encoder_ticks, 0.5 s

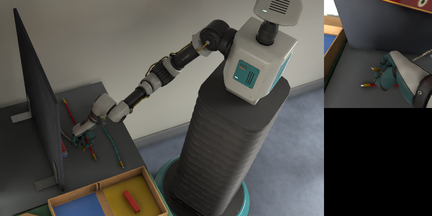R joints 6 30 86 17 -55 58, 496 -440 52, 24 32 -92, 67 -74 -8, 2, tips 18 34 106, 18 57 108, 7 44 64, -10 43 57, -22 41 52. Torso joints 392. Base. Camera 1317 264 1681, -58 -27 -77, -56 82 13
2115,2385,3029,2243,1419,2712,2,18,34,106,18,57,108,7,44,64,-10,43,57,-22,41,52,392,0,0,2048

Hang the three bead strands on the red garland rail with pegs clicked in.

2190,2325,3126,2009,1111,3087,0,19,47,100,21,44,101,7,45,63,-10,43,56,-21,41,52,392,0,0,2048
